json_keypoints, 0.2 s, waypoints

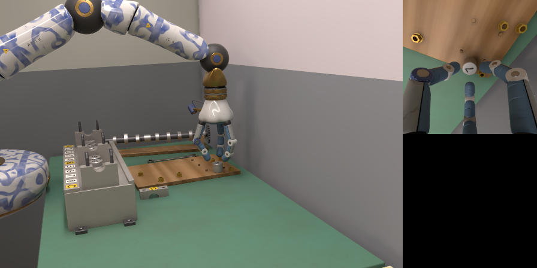R 655 -31 58, -1 0 -100, 100 -5 -1, 37, tips 0 -26 147, 23 13 146, -23 13 146. Base. Camera 306 -1027 353, 29 93 -22, 95 -30 -4
{"arm": {"points": [656.0, -31.0, 178.0, 627.0, -29.6, 58.2, 683.7, -32.5, 57.9], "thumb": [0.0, -26.4, 146.8], "index": [23.1, 13.1, 146.5], "middle": [-22.8, 13.0, 146.5]}, "base": [0.0, 0.0, 0.000]}

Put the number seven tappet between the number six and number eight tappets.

{"arm": {"points": [655.9, -30.9, 170.2, 627.0, -29.6, 50.3, 683.8, -32.5, 50.1], "thumb": [0.0, -26.4, 146.7], "index": [22.9, 13.7, 146.4], "middle": [-23.4, 12.8, 146.4]}}
